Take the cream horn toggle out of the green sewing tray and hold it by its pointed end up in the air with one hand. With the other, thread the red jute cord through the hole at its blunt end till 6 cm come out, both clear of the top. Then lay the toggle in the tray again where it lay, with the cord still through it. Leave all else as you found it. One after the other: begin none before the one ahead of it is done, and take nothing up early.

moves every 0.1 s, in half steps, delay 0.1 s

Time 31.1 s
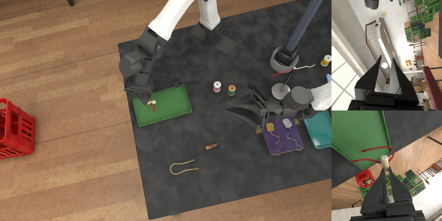C568 R453758360463580453517456412010 L526724341405477481491582443025

R450476490490498501500
R468486496
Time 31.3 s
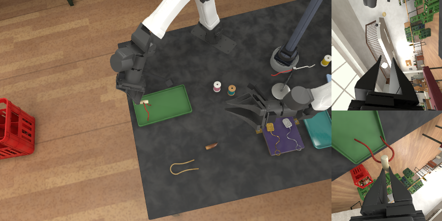C568 R447754359462577448517451415010 L526724340405477481491582443025

R482494499498500499500
hold
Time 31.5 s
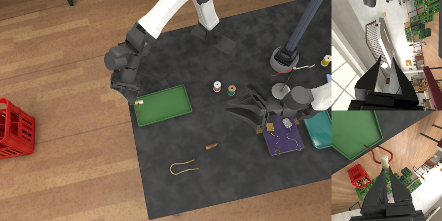C568 R444752359462576446518449416010 L526724340405477481491582443025

hold
hold
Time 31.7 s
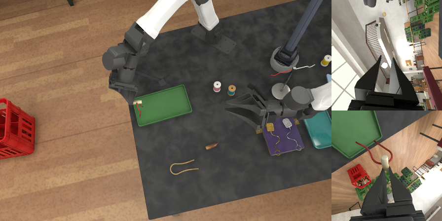C568 R443752358462576447517449416010 L526724340405477481491582443025

hold
hold
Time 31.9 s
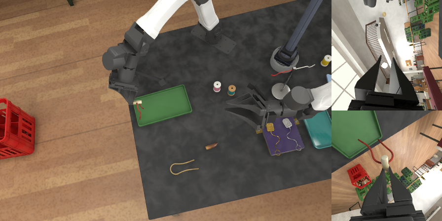C568 R443752358462576447517449416010 L526724340405477481491582443025

hold
hold
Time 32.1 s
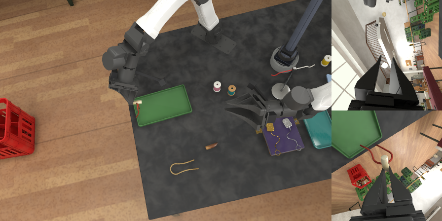C568 R443752358462576447517449416010 L526724340405477481491582443025

hold
hold
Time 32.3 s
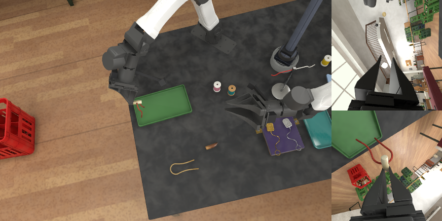C568 R443752358462576447517449416010 L526724340405477481491582443025

hold
hold
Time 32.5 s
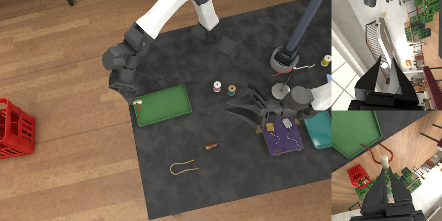C568 R443752358462576447517449416010 L526724340405477481491582443025

hold
hold
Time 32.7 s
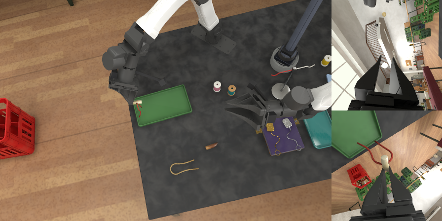C568 R443752358462576447517449416010 L526724340405477481491582443025

hold
hold
